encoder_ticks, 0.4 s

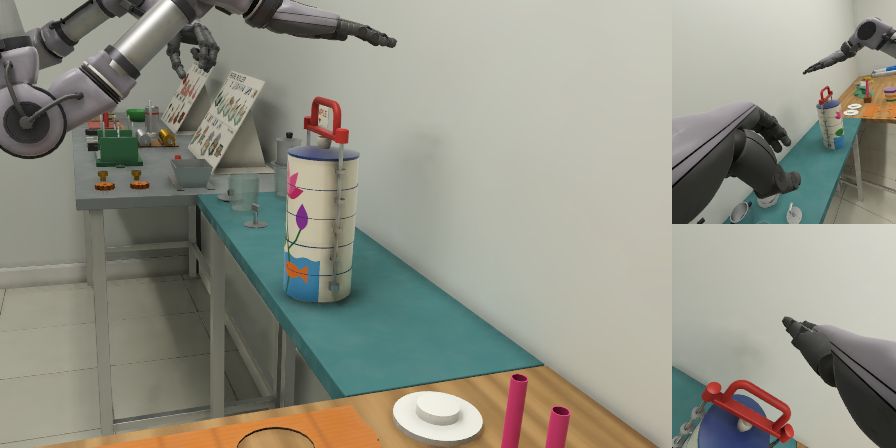R joints 7 7 128 6 -74 4, 528 -284 341, 41 2 -91, 91 1 41, 29, tips 56 104 74, 30 143 97, 5 153 102, -20 145 98, -44 122 85. L joints -6 31 138 68 -68 -3, 400 162 325, 3 -53 -85, -73 57 -38, 37, tips 15 -21 124, 23 -73 126, 5 -72 125, -11 -40 66, -27 -37 59. Torso joints 610. Base. Camera 164 -1235 414, 36 89 -28, 93 -36 5
2127,2122,3509,2111,1204,2093,29,56,104,74,30,143,97,5,153,102,-20,145,98,-44,122,85,1983,2402,3618,2824,1274,2017,37,15,-21,124,23,-73,126,5,-72,125,-11,-40,66,-27,-37,59,610,0,0,2048

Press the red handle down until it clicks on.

2079,2151,3398,2129,1399,2084,29,54,104,74,30,142,98,5,154,102,-20,145,98,-44,122,85,1983,2401,3618,2823,1274,2017,37,15,-20,125,23,-72,126,5,-71,125,-11,-40,66,-27,-37,59,610,0,0,2048
